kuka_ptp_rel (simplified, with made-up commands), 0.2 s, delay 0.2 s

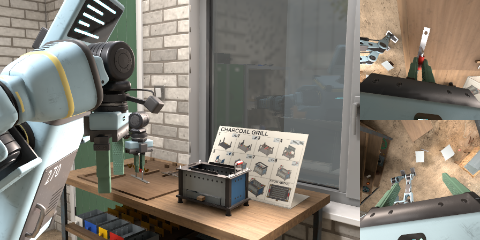R joints 148 75 -95 128 -64 107 -124, 329 -340 306, 1 0 -100, 0 -100 0, 110. L joints 129 112 -108 130 84 -93 -35, 259 500 108, 0 -1 -100, 80 59 0, 12. Torso joints 446. Base. Camera 471 -987 482, -3 99 -11, 100 3 0

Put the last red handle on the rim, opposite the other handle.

R: PTP_REL {A1 -0.08, A2 -0.12, A3 -0.06, A4 -0.15, A5 -0.08, A6 -0.05, A7 -0.06}
L: PTP_REL {A1 0.05, A2 -8.53, A3 2.47, A4 -5.82, A5 3.13, A6 -1.12, A7 -12.80}
L: GRIP(0.0)
